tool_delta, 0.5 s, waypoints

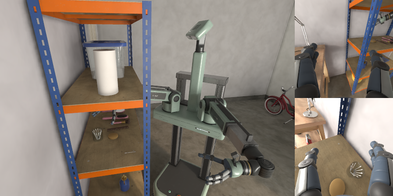R -293 525 919, -43 50 -75, -90 -22 37, 126, tips 0 -75 146, 12 74 147, -12 74 147. L 257 551 532, -99 7 10, 10 4 99, 126, tips 0 75 145, 12 -74 147, -12 -74 147. Camera 733, 0 38 92, 100 0 0

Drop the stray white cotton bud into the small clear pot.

R492482510499489510479t500514499i500486499m500486499
